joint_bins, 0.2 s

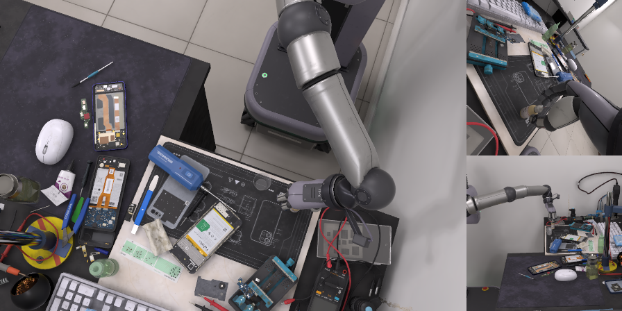R joints 102 -20 54 34 98 98 -59, 579 63 67, 0 0 -100, 28 -96 0, 28, tips 13 19 105, 20 60 105, 6 60 105, -8 34 55. Torso joints 624. Camera 718 -20 912, -22 -9 -97, -35 94 -1

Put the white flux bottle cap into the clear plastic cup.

128 128 128 128 128 128 128 88 128 128 128 128 128 128 128 128 128 128 128 128 128
